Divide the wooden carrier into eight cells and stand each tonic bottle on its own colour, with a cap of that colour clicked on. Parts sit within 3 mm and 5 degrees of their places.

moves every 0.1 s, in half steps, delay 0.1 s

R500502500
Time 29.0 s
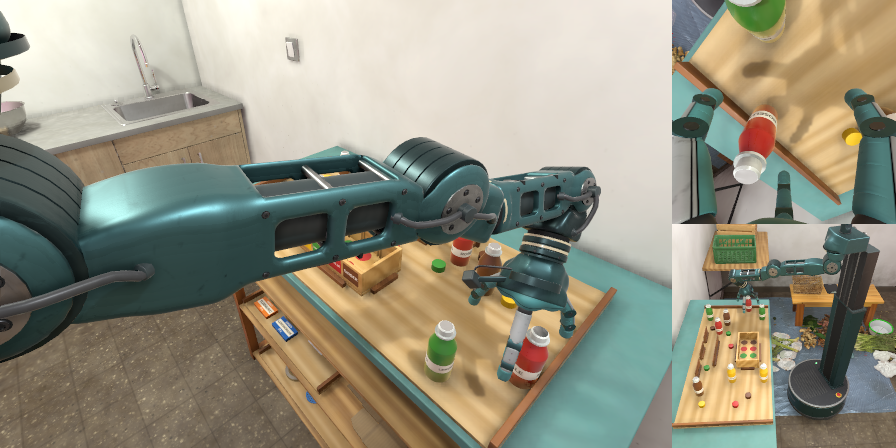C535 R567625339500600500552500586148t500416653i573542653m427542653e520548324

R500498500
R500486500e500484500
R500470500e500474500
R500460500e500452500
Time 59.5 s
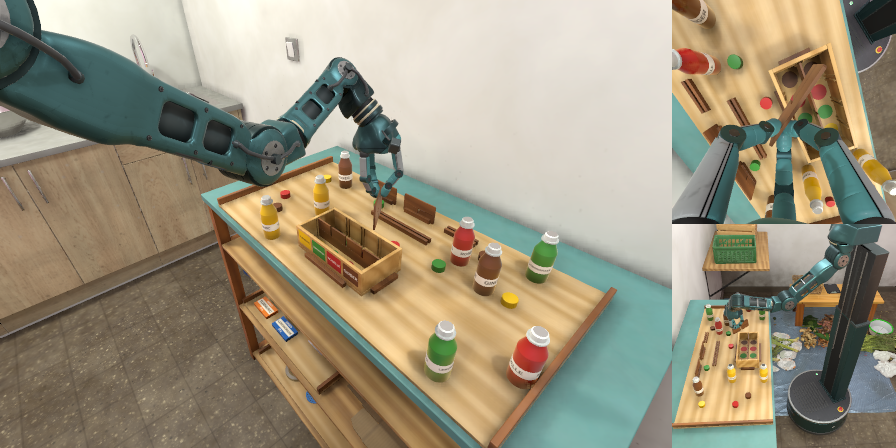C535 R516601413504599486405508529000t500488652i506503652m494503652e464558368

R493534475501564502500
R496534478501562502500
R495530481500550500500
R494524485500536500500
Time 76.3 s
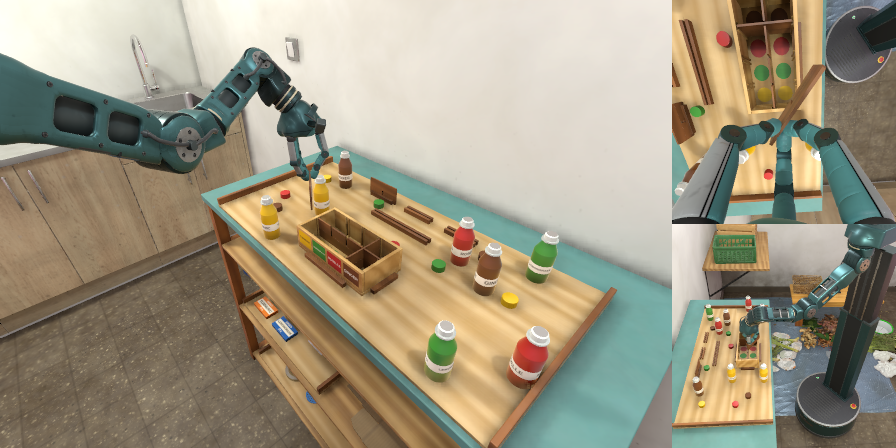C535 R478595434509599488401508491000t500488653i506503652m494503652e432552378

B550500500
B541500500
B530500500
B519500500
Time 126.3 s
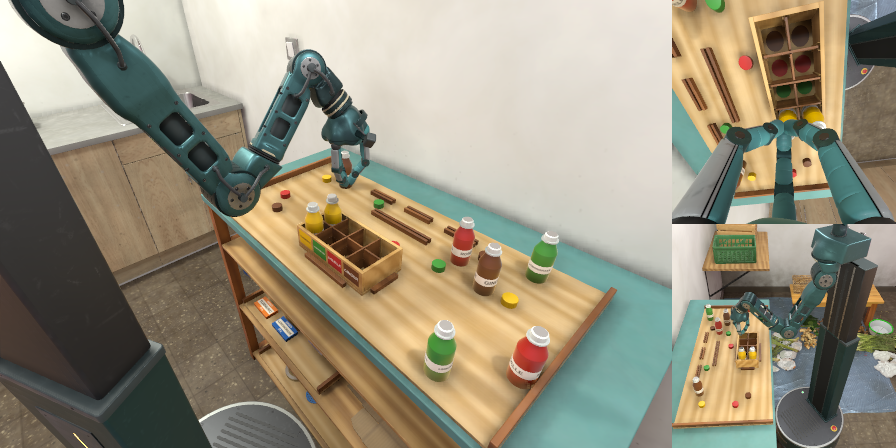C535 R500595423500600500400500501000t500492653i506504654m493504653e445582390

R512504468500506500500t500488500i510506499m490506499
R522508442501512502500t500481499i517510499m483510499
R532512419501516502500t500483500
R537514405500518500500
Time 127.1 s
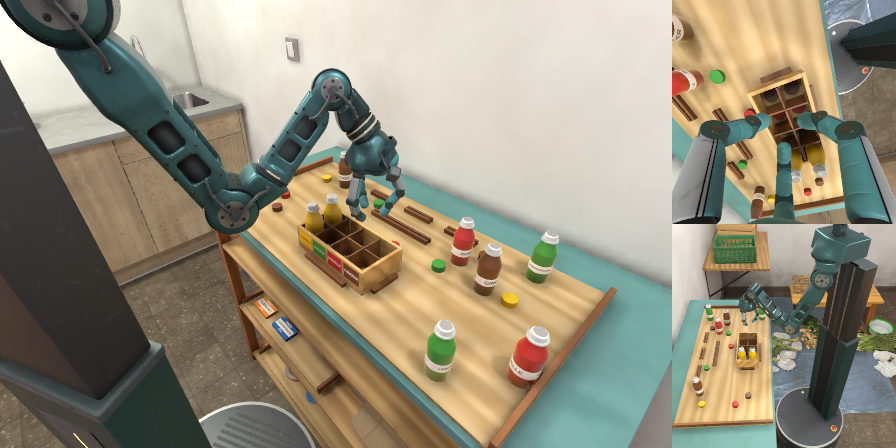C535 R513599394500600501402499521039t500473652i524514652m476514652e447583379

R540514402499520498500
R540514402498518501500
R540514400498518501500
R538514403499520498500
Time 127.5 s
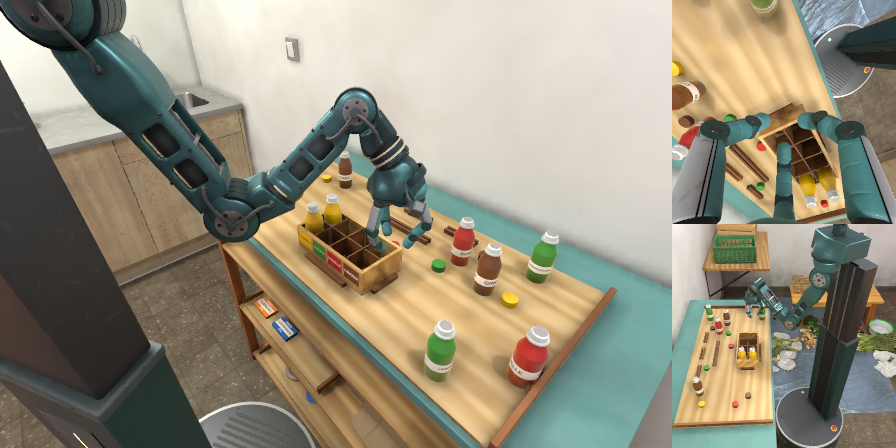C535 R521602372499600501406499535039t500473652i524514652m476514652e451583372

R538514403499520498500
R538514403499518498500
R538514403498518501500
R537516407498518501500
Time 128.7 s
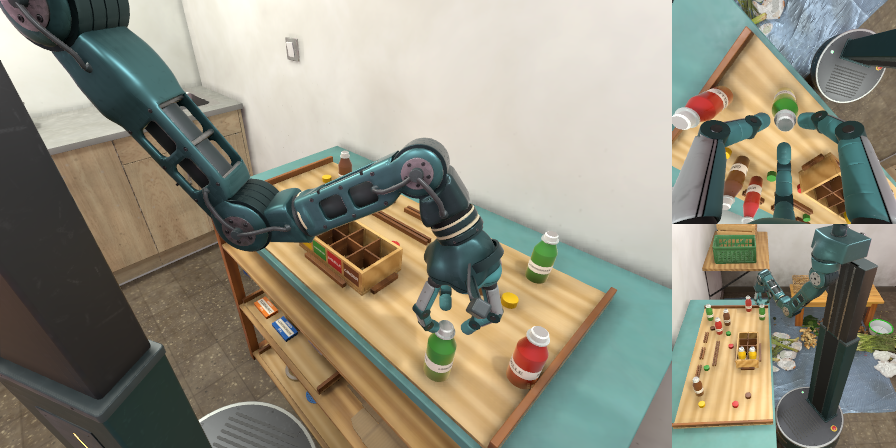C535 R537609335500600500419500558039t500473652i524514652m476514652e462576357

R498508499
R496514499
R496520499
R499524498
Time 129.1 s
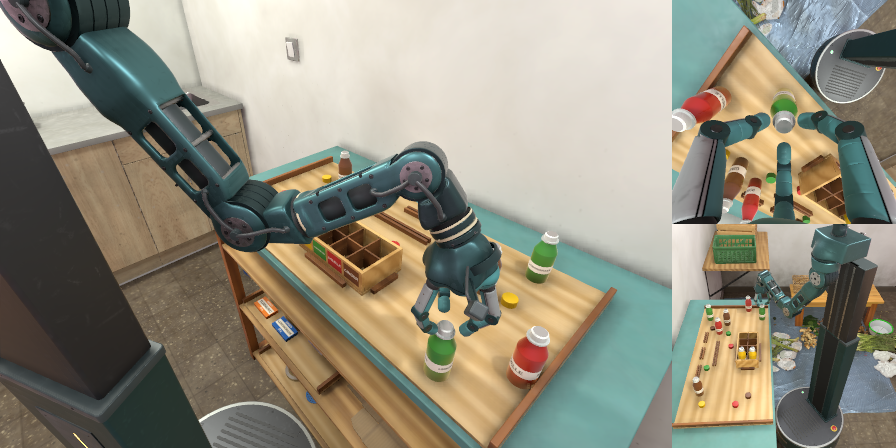C535 R536611335499600500419500558039t500473652i524514652m476514652e462576357

R499518498
hold
hold
hold
R499504498t500505500i496498500m504498500
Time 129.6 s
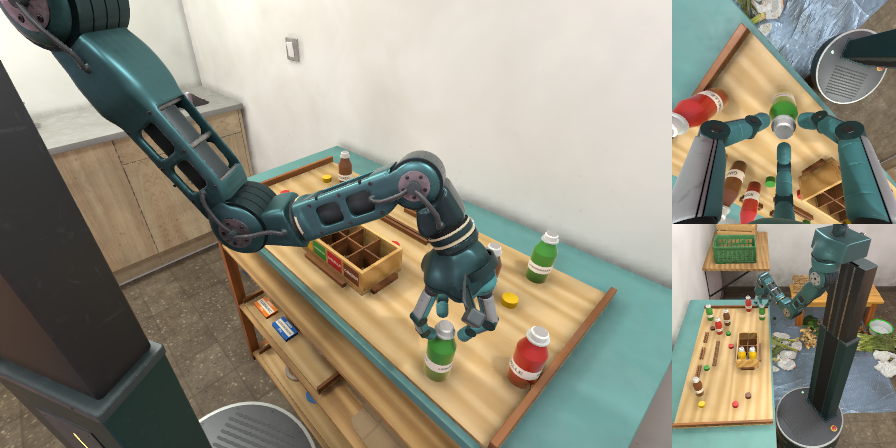C535 R536614335500600500418500558039t500473652i524514652m476514652e461577357

R499508498
Rt500505500i496498500m504498500
Rt500505500i496497500m504498500
Rt500505500i496497500m504498500
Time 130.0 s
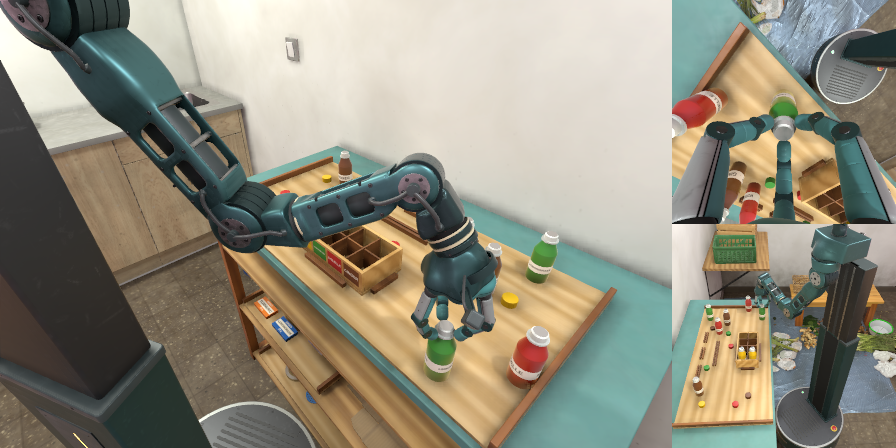C535 R536615335500600500418500558030t500478653i520512652m480512652e460577357

Rt500503500i496497500m504498500
Rt500499500i499500500m504498500
Rt500504498i495497498m504498498
Rt500507497i493496496m506496497
Rt500508497
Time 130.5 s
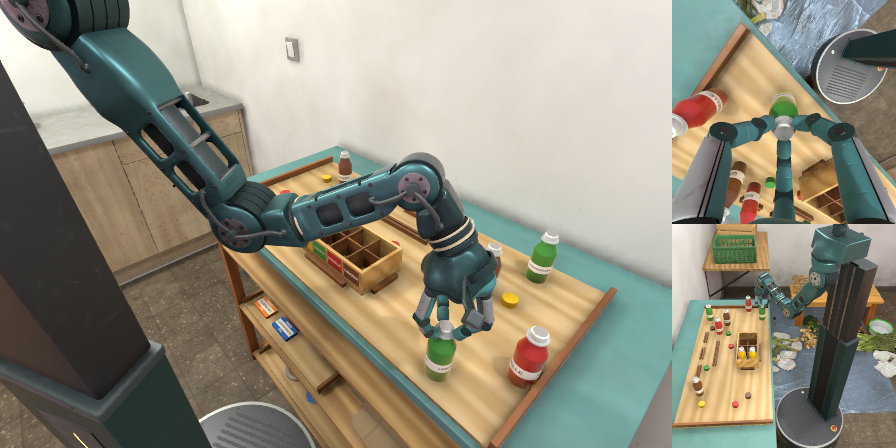C535 R536614335500600500418500558023t500480652i517510653m484510652e460577357

Ri493496497
Rt500508497i493496497m506496497
R499500498i492495496m508495496
R499488502t500509497i491494496m509494496
R495474512502498499500t500510496i490493495m509494495
R485462535501492498500t500511495i489493494m510493494
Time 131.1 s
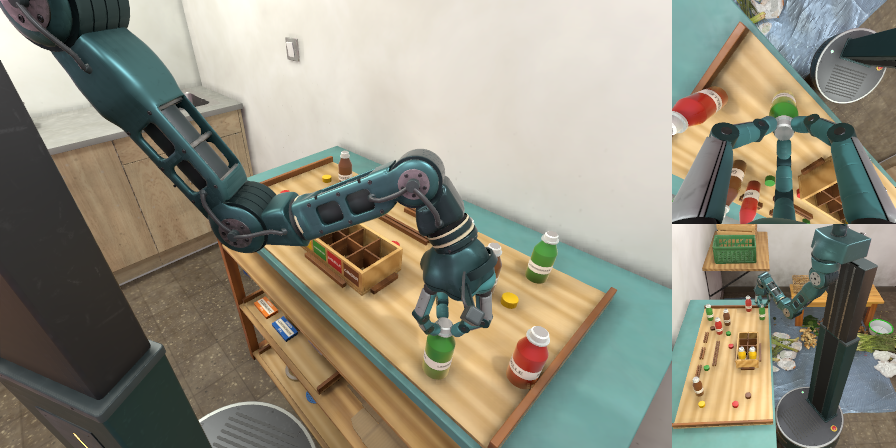C535 R536612336499600500418499558020t500482652i516509652m484509652e460577358

R473458561500486500500i488492494m511493494
R466460582500484500500t500512494i487491493m512492493
R463464593500482500500t500513494i486491492m513492493
R461468595501480502500i485490492m514491492
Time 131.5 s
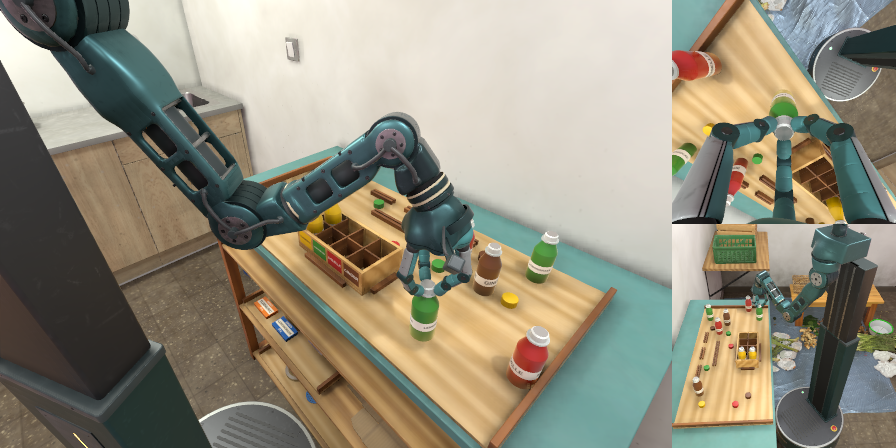C535 R530604350501600500413500549020t500482652i516509652m485509652e458579362

R461468593501480502500t500514493i484490491m515490491
R461468593500482500500t500515492i483489490m516490490
R461470593502482501500t500516492i482488489m517489490
R461476595502480501500i482488489m517489490
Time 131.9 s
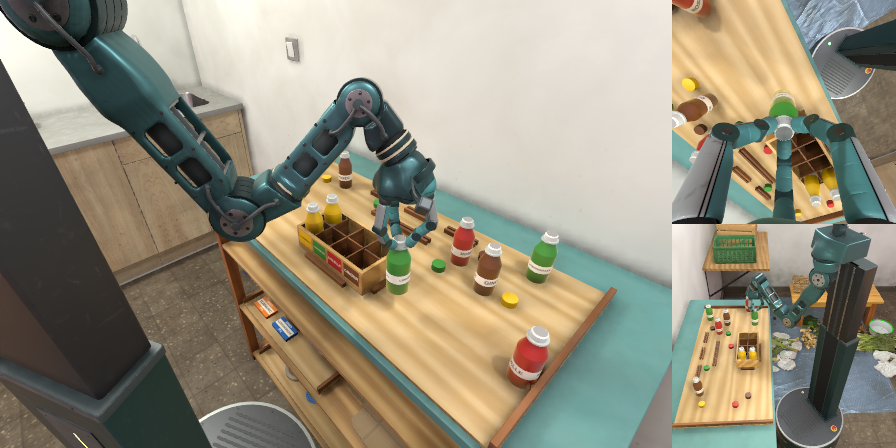C535 R521596372501600500407501536019t500482652i515509652m485509651e454581370

R459482596501480502500i482488489m517489489
R460492598501480502500i482488489m517489489
R460498598502480499500i482488489m517489489
R460502598502480499500i482488489m517489490
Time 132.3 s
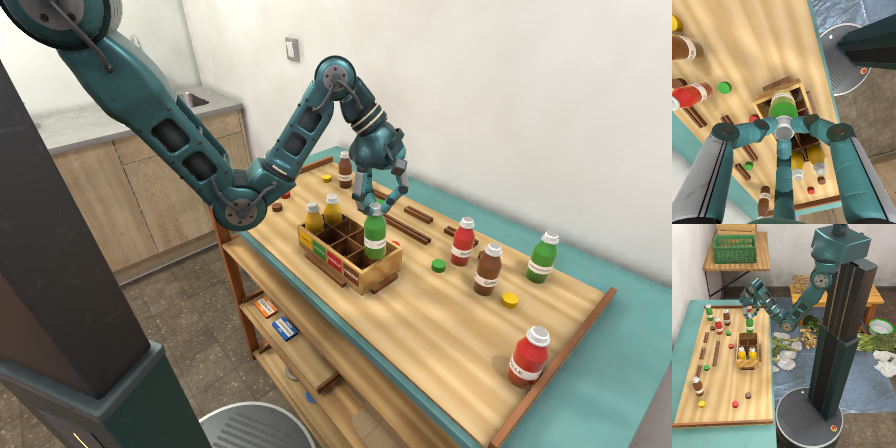C535 R513593394500600500402500521019t500482652i515509652m485509651e451582379

R460502598502480501500i482488489m517489490
R461502595502480501500i482488489m517489490
R464504588500482500500i483488489m517489489
R474506565500486500500i483488489m517489489
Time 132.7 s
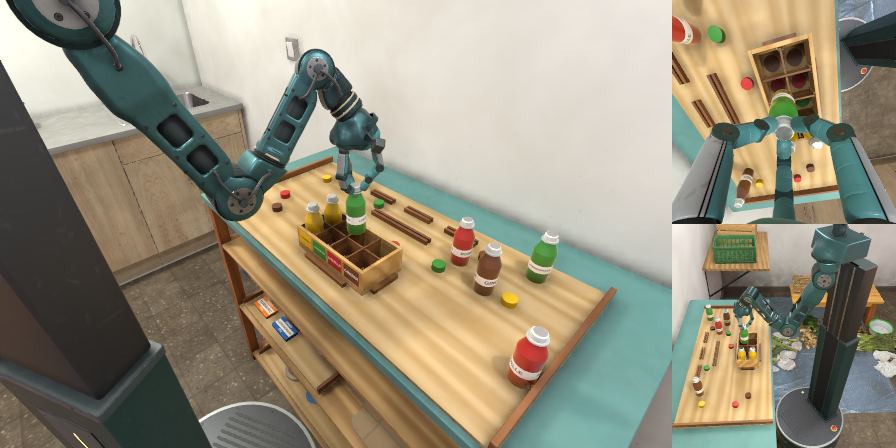C535 R504594415500600500400500506019t500482652i515509652m485509652e447582387

R483508538502492501500i483488489m517489489
R492506515502496501500i483488489m517489490
Ri483488489m517489490
Ri483488489m517488490
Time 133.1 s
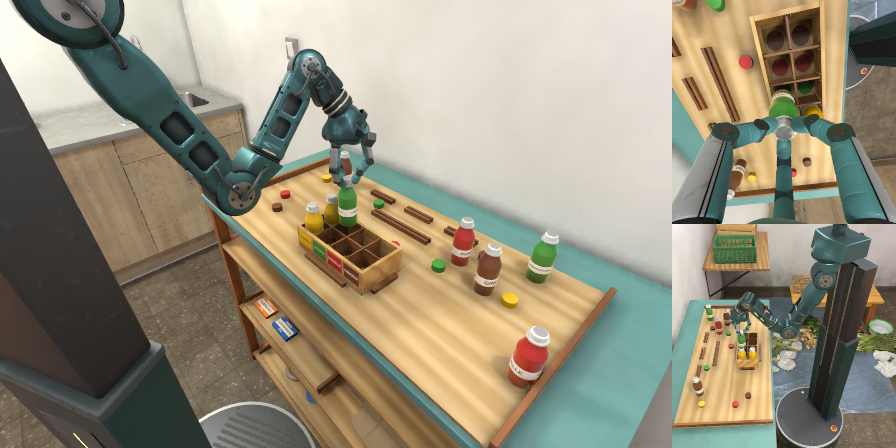C535 R500595423500600500400500501019t500482652i515509652m485509651e445581391

Ri483488489m517488489
Ri483488489m517488489
Ri483487489m517488489
R501506496i483487489m517488489
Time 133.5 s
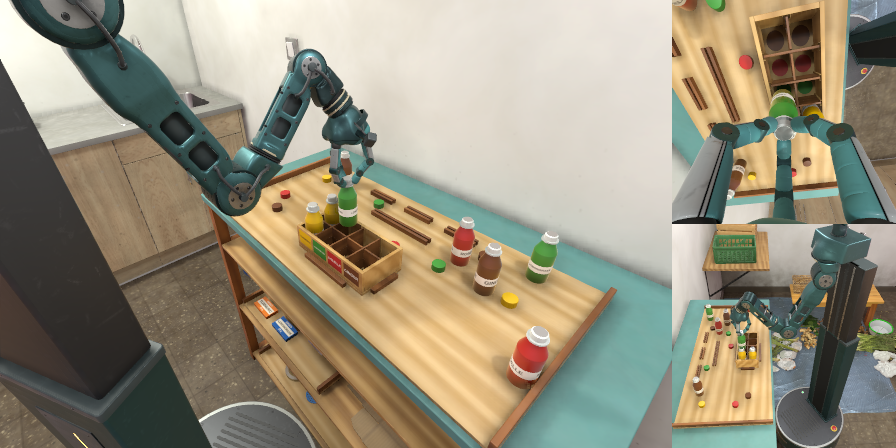C535 R501595423500600500400500501019t500482652i515509652m485509652e445581390

R501518496501500502500i483487489m517488489
R501536496i483487489m517488489
R501554496i483487489m517488489
R499560496i483487489m516488489
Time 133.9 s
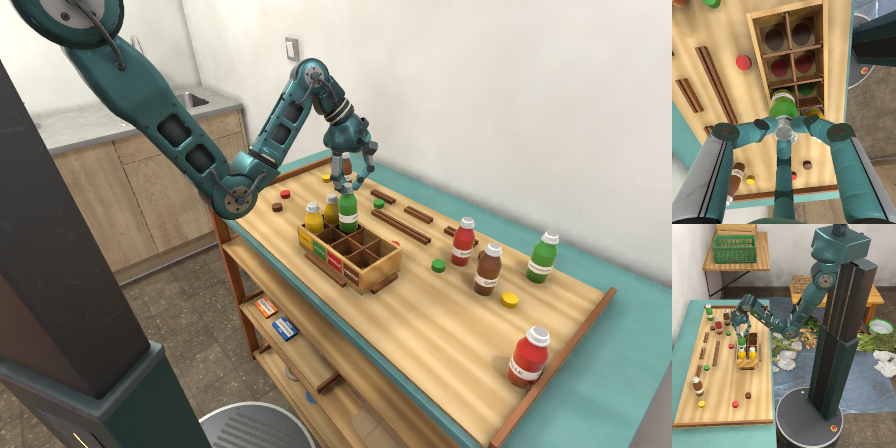C535 R501602423499600500400499501019t500482652i515509652m485509652e442583388

R499554498i483487489m516488489
R499542498i483487489m516488489
R499526498i483487489m516488489
R499512498i483487489m516488490
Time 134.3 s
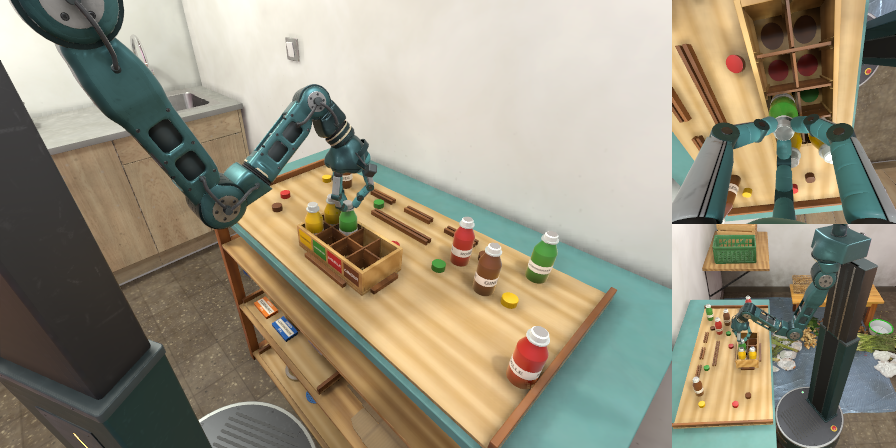C535 R501611423499600500400499501019t500482652i515509652m485509651e439585385

Ri483487489m516488490
Ri483487489m516488490
Ri483487489m516488489
Ri483487489m516488489
Ri483487489m516488489
Ri483487489m516488490
R499500496i483487489m516488490
Ri483487489m516488490
Ri483487489m516488490
Ri483487489m516488489
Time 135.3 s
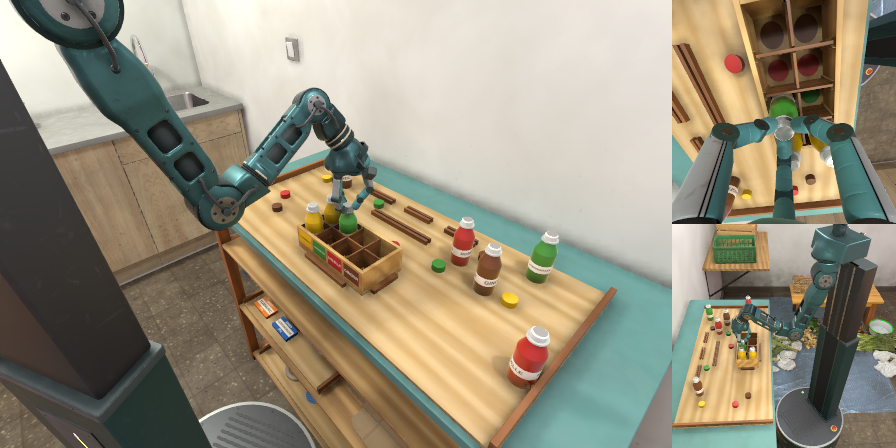C535 R501612423499600500400499501019t500482652i515509652m485509651e438585384

Ri484486489m516488489
Rt500512494i487490492m512490492
R501498496t500504498i496496498m504497498
R501496496t500499500i501500500m499500500
R499496498t500499500i501501500m499501500
R499496498t500498500i502501500m498501500
R499492498t500498500i502501500m498501500
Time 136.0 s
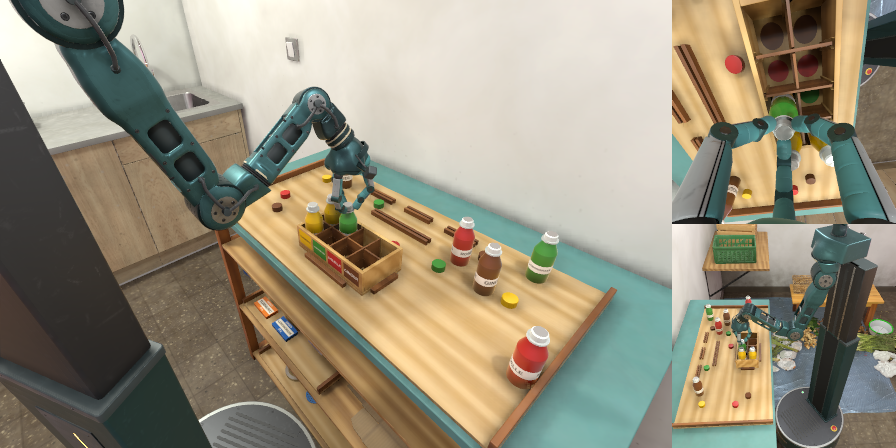C535 R501612423499600500400499501023t500480652i517510652m483510652e438585385

R501488498t500494500i505503500m495503500
R509484495t500494500i505503500m495503500
R520482490500502500500t500495500
R548484485i503502500
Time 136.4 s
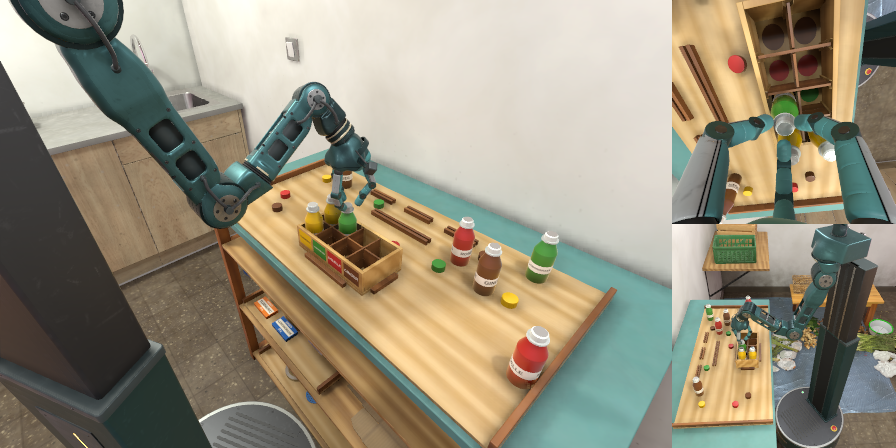C535 R502608423499600501400499501034t500475652i521512652m479512652e441584386

R573488478500502500500m498501500
R589494476500504500500
R595500475500504500500
R596502472499504498500
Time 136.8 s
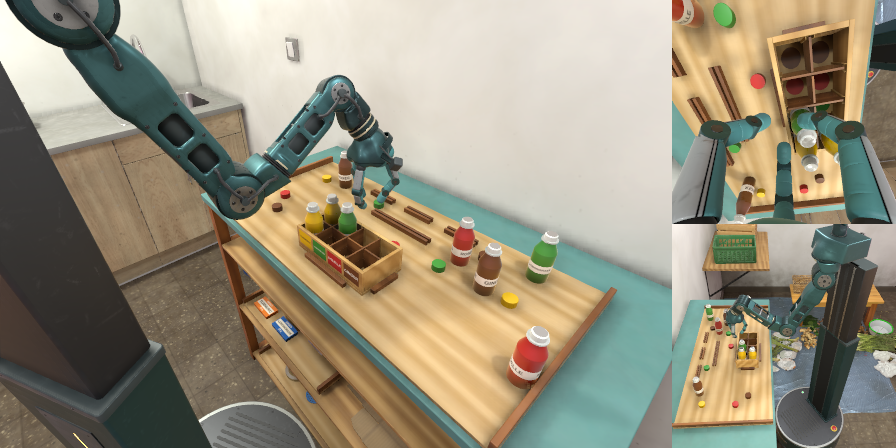C535 R516606419499600500400499503038t500473652i524514652m477513652e450581388

R596502472499504498500
R596502472501504498500
R596502472501504498500
R597502474499504498500
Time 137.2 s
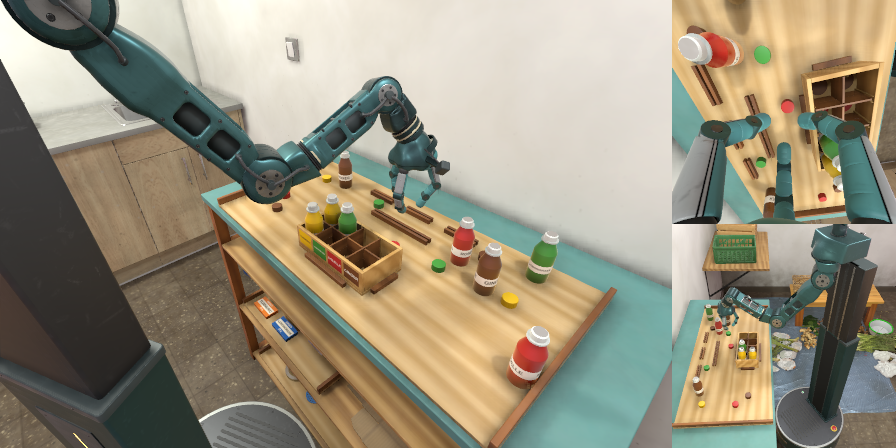C535 R537606414499600500400499506038t500473652i524514652m476514652e464573388

R595502475499504498500
R590504474
R581508476501504496500
R558510484
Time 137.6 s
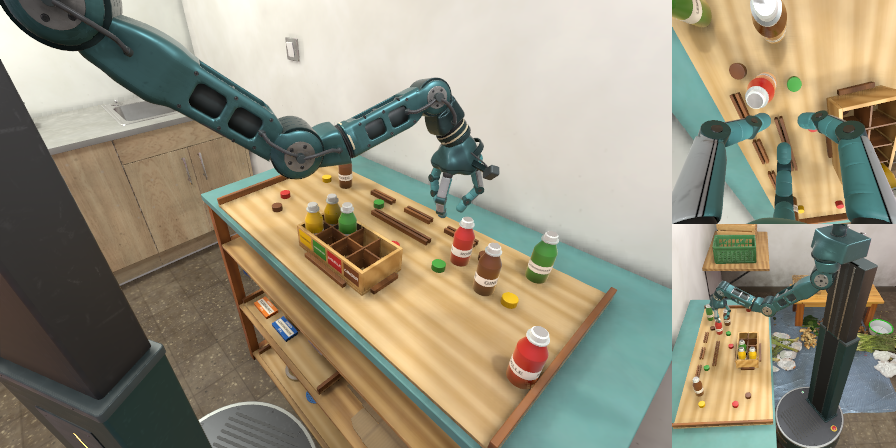C535 R558607409498600500400498508038t500473652i524514652m476514652e479560388

R534510489
R513508494
hold
R498502499500500500500
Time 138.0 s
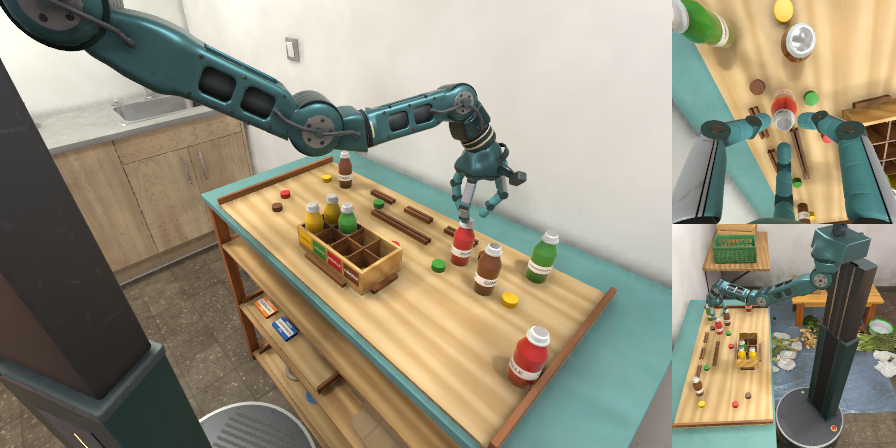C535 R567609406500600500400500510038t500473652i524514652m476514652e486551388

R498500499
hold
hold
hold
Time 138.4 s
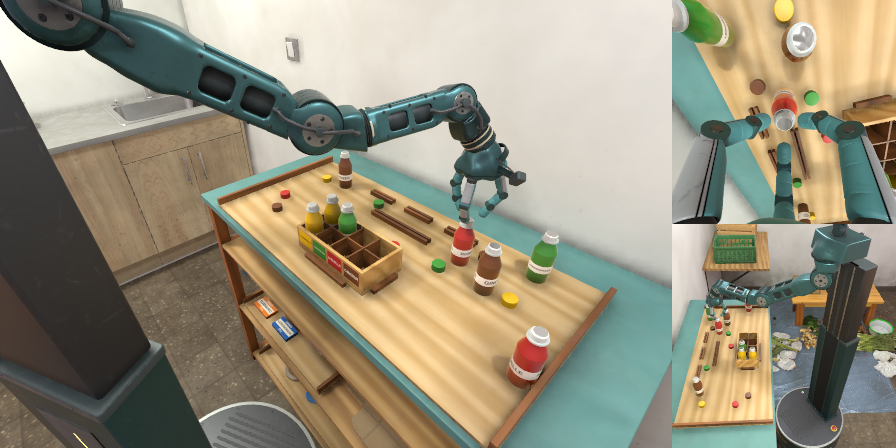C535 R567609406500600500400500510038t500473652i524514652m476514652e486551388

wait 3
R495516497t500505500i496498500m503498500
R495532497
R497530497t500505500i496498500
R499516498t500505500i496498500m503498500
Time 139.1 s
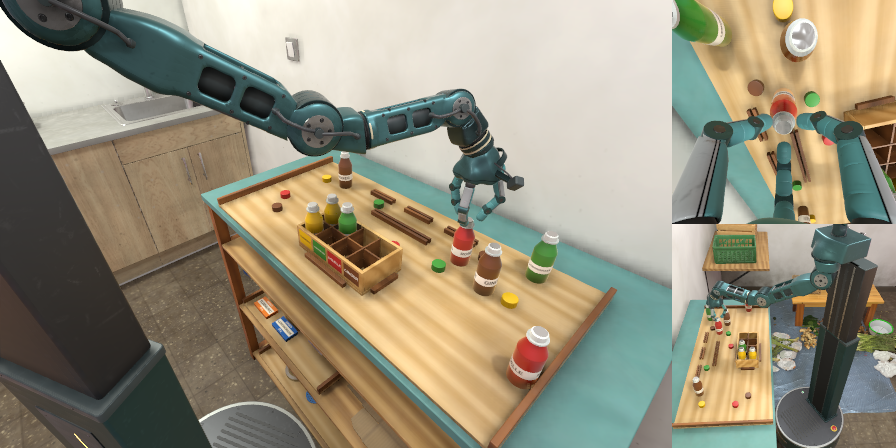C535 R567612406500600500400500510033t500477652i522512652m478513652e486551388

Rt500505500i496498500m503498500
Rt500505500i496498500m503498500
Rt500499500i496498500m503498500
Ri501500500m503498501
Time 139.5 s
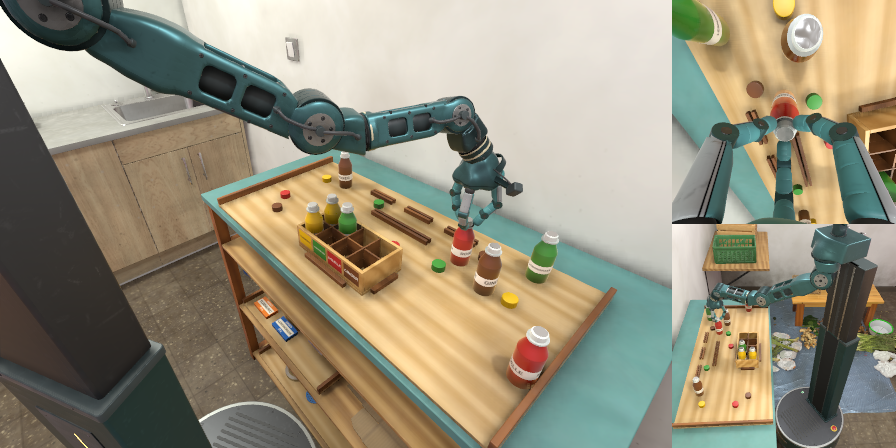C535 R567614407500600500400500510024t500482653i518510653m482511652e486551388

Rm504498501
Rt500505498i495497497m504498498
R497502497t500509497i490494496m507496496
Rt500509497i489494495m507496495
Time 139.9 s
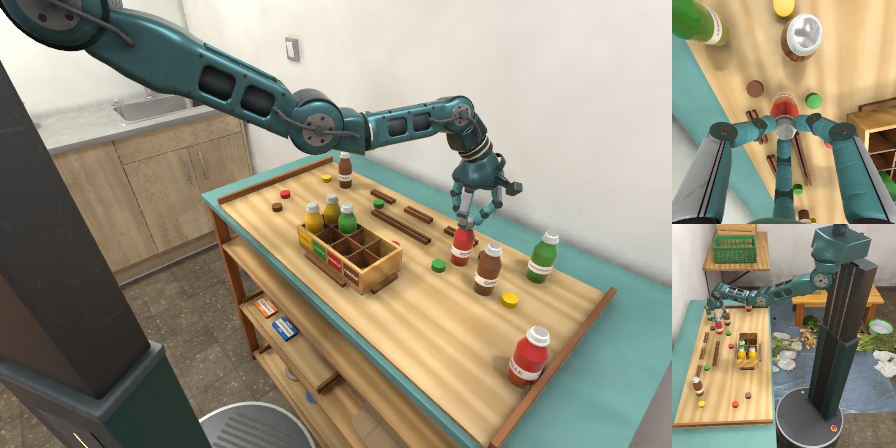C535 R567614407500600500400500510023t500480652i518510652m484509653e486551388

Rt500509497i489494495m508495495
R495500497t500509496i489494495m509495495
R491488496t500510496i487493494m510494495
R481474497t500511495i486492493m511494494
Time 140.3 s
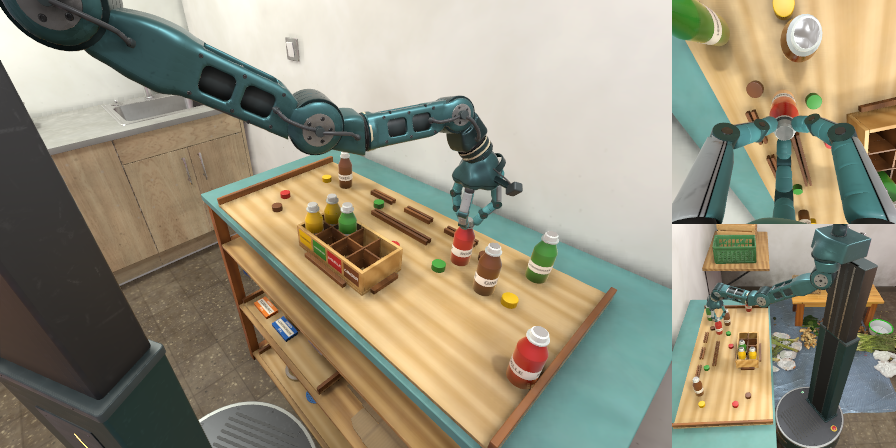C535 R567614406500600500400500510020t500483652i517510652m484509651e486551388

R460460496i485492493m512493494
R436450494500498500500t500512494i484491492m513493493
R419448493500496500500t500513494i483491491m514492492
R409450491500496500500t500514493i482490490m515492491
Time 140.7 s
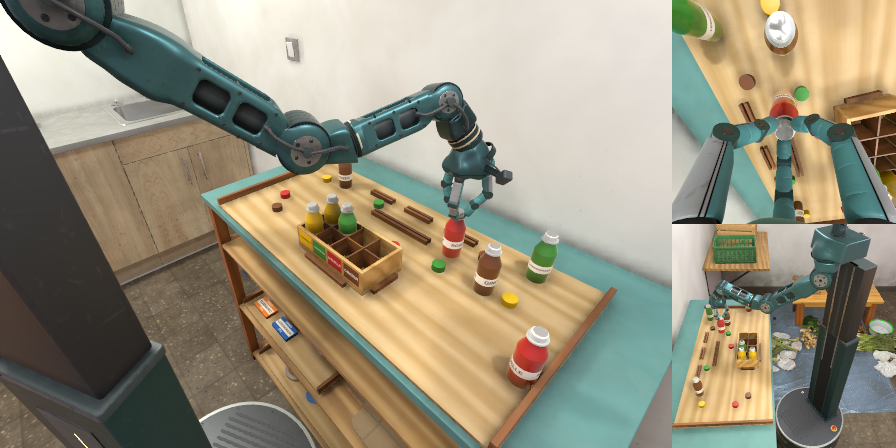C535 R559606406500600500400500509020t500483652i516509652m485509651e478561387

R405452492501496502500t500515493i481490489m516491491
R405456492499496502500t500515492i480489488m517490490
R401470493499496502500
R397484493501496502500
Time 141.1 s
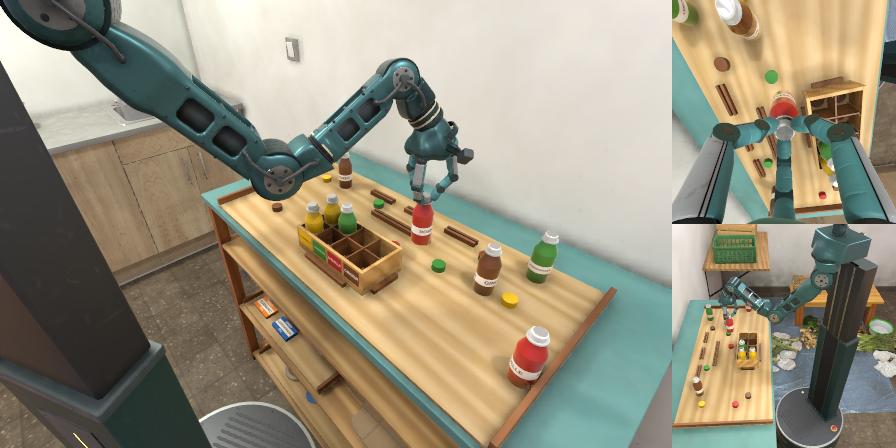C535 R539596405501600500400501506019t500483652i516509652m485509651e466572385

R394494491501496502500
R394502491499496502500t500515492i479489488
R397506493i479490488
R405506492501496502500i479490488
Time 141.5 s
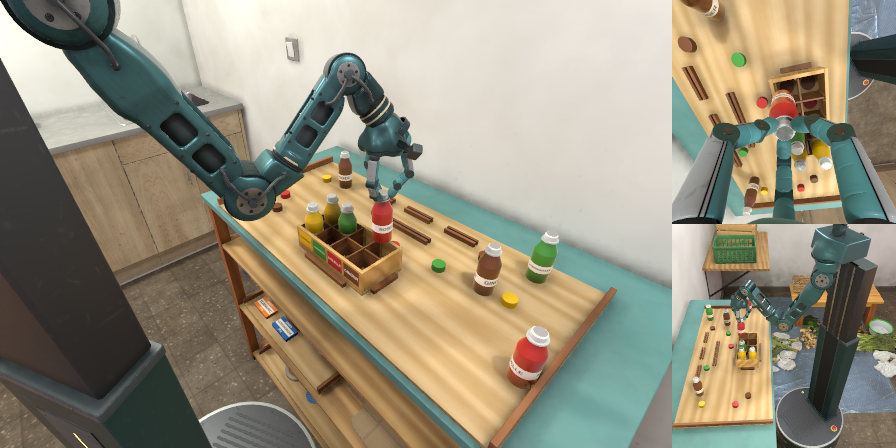C535 R516594404501600500400501503019t500483652i516509652m485509651e452580383

R426508493i479490488
R453510494i479490488
R478508496i479490487
R493504498i479490487
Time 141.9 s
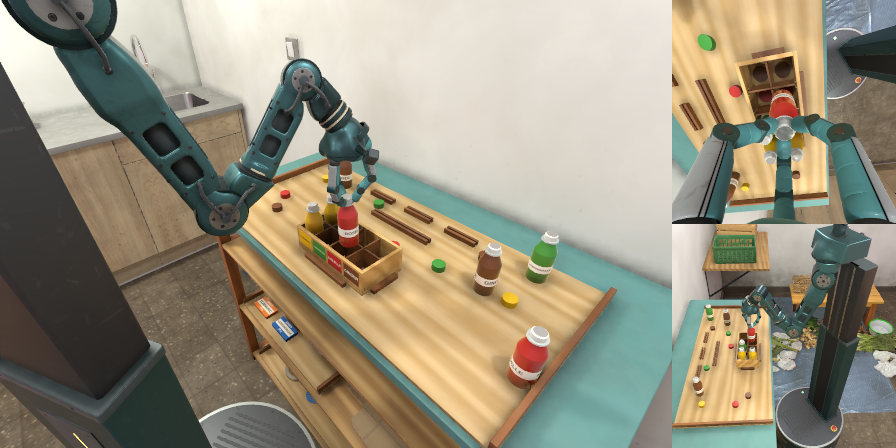C535 R499595403501600500400501501019t500483652i516509652m485509651e440585380

Ri479490487m517491490
Ri479490488
Ri479490488
Ri479490488
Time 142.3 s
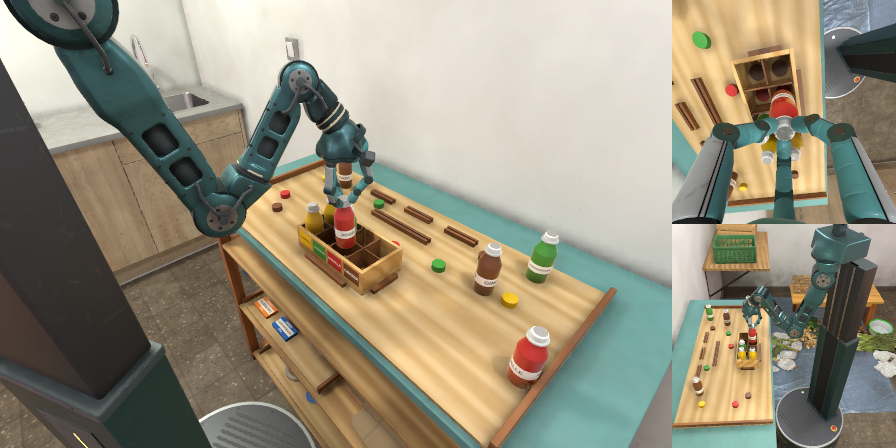C535 R498595403500600500400500501019t500483652i516509652m484509651e440585380

Ri478491488
R501502496i478491488
Ri478491488
R501500498i478491488m517491491
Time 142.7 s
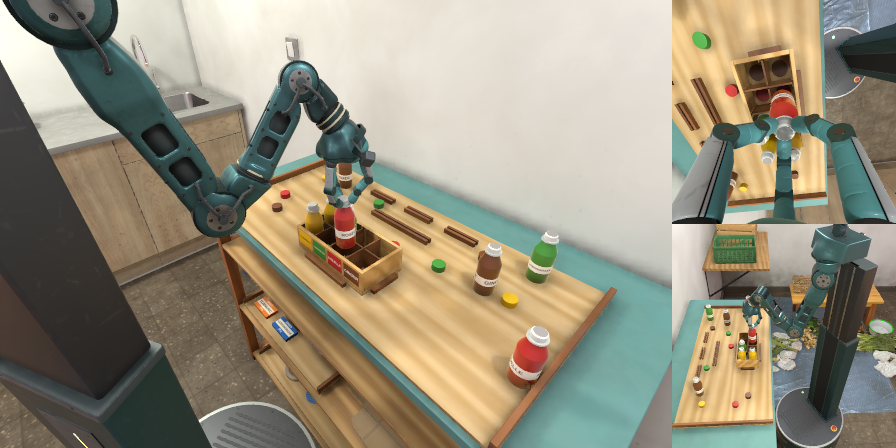C535 R498596403500600500400500502019t500483652i516509652m484509651e440585380

Ri478491488m517491491
Ri478491488m517491491
R499504498499498502500i478491487
R501514498497498505500i478491487m517491490
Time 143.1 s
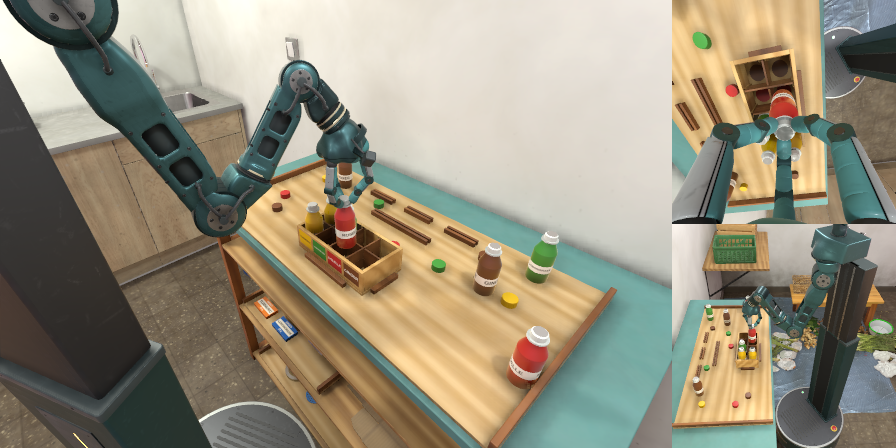C535 R499595403500600500400500501019t500483652i516509652m485509652e440585380

R502528499497500505500t499516492i478491487m517491490
R501548498i478491487m517491490
R499560498t499516492i478491487m517491490
R499558496t499516492i477492487m517491490
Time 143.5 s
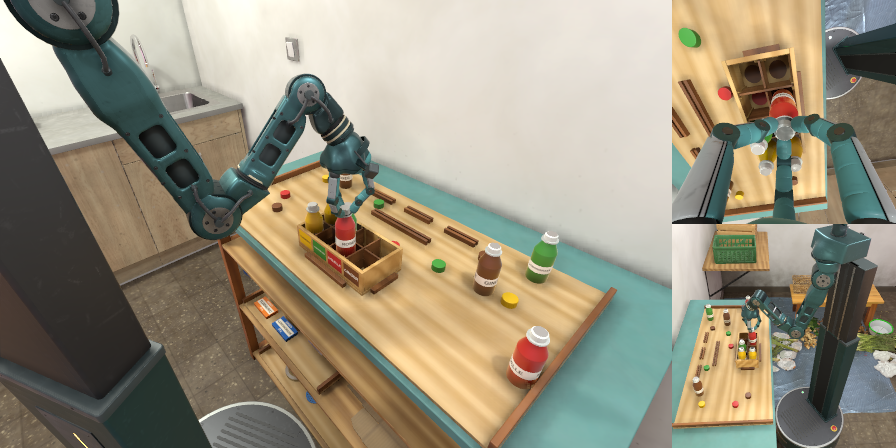C535 R499605403497600498400497501019t500483652i516509652m485509652e436587378

R499546496t499516492i477492487m517491491
R499528496t499516492i477492487m517491491
R499514498t499516492i477492487m517491491
R501506498t499516492i477492487m517491491
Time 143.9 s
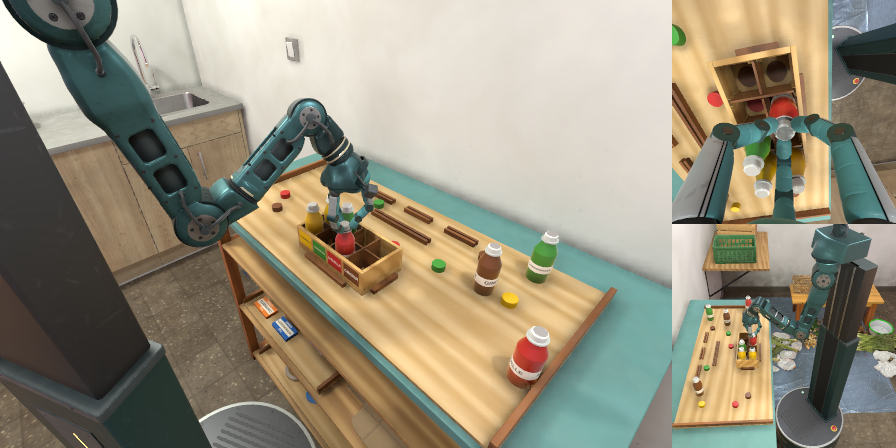C535 R499612403497600498400497501019t500483652i516509652m485509652e433588376

R501502498t499516492i477492487m517492491
Rt499516492i477492487m517492491
Rt499516492i477492487m517492491
Rt500510496i485495493m510495495
Rt500502499i497499499m502499499
Rt500499500i501500500m499500500
Rt500499500i501501500m499501500
Rt500498500i501501500m498501500
Rt500498500i502501500m498501500
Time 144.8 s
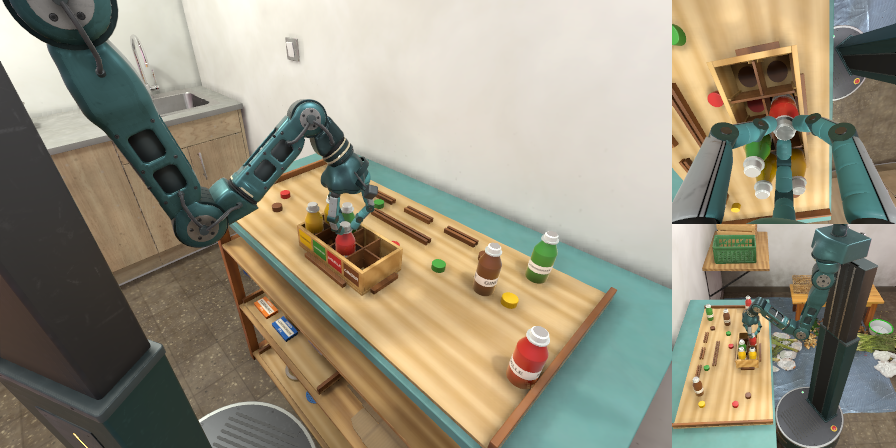C535 R499612403498600498400498501024t500481652i518510652m483510652e433588376

Rt500492500i506503500m494503500
hold
hold
hold
hold
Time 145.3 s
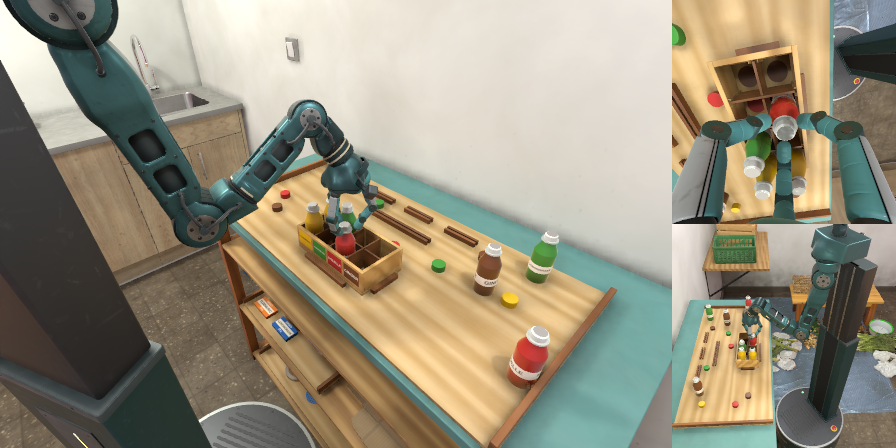C535 R499612403497600498400497501037t500473652i524514652m477513652e432588376

R499498498
hold
R501498498
R501496496m499500500
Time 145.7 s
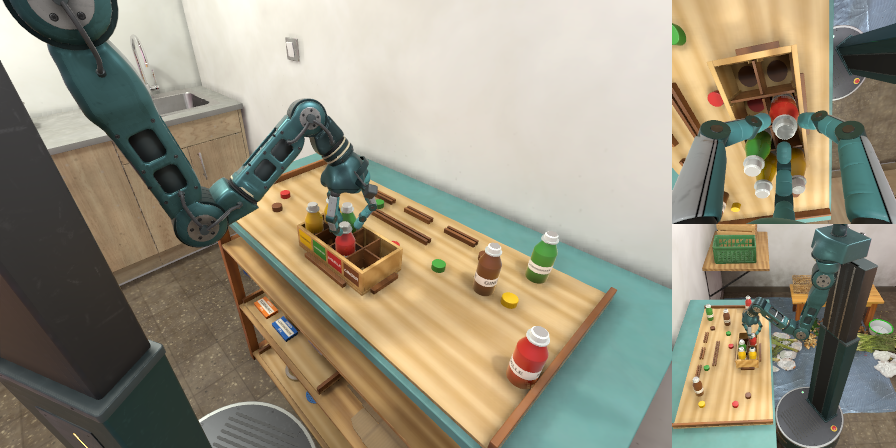C535 R499612403497600498400497501038t500473652i524514653m477513652e433588376

R499492496
R501488502500498500500
R501480512500496500500
R501476533502492499500
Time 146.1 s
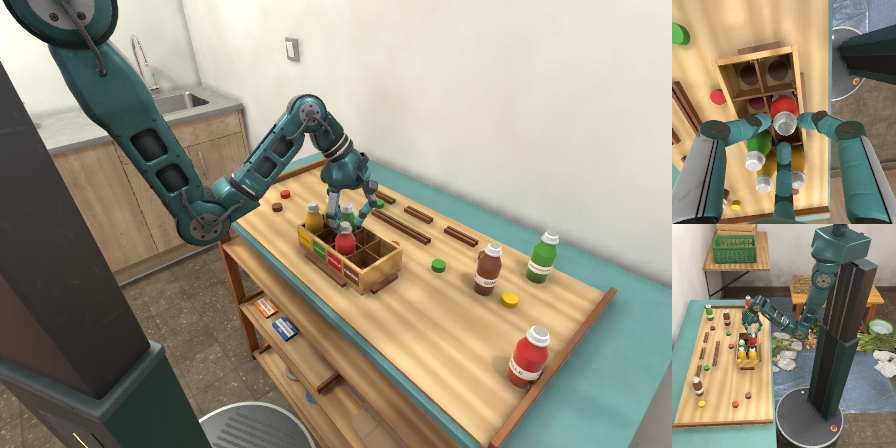C535 R499609404498600498400498499038t500473652i524514653m476514652e435587377

R501480564501486498500
R502488591501480498500
R501496603501476498500
R500500608503476497500
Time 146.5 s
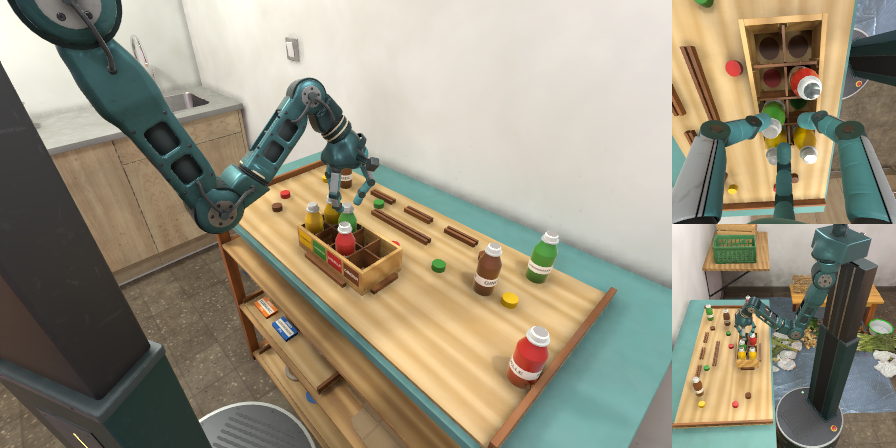C535 R499605420499600499401499488038t500473652i524514653m476514652e438586383

R500502608503476497500
R502502607503476497500
R502504607503476497500
R502504607505474497500
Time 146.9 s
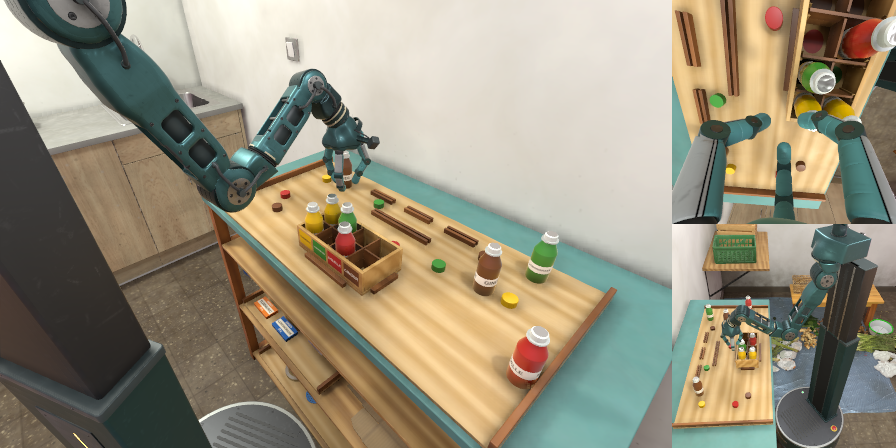C535 R500606444502600500405501470038t500473652i524514653m476514652e442581394

R502502607505474497500
R502502607506476498500
R502502607506476498500
R501502605503476497500
